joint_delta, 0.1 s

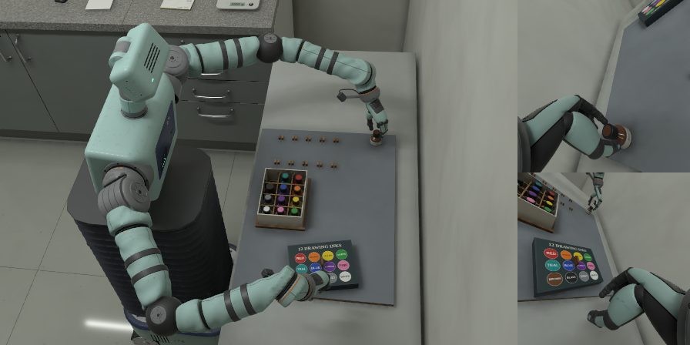R joints 42 65 -19 90 110 -83 -2, 549 -336 118, 0 0 -100, 71 71 0, 15, tips 13 20 104, 13 59 105, 6 36 62. L joints 81 48 -78 45 135 -56 -30, 685 264 65, 0 0 -100, -71 71 0, 19, tips 13 -17 104, 13 -61 106, 6 -36 62. Torso joints 230. Base. Camera 623 -1014 1482, -16 60 -78, 99 15 -9

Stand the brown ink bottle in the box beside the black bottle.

R500500500500500500500499t500500500i500500500m500500500 L500500500500500500500495t500496500i500505500m500500500 B500500500
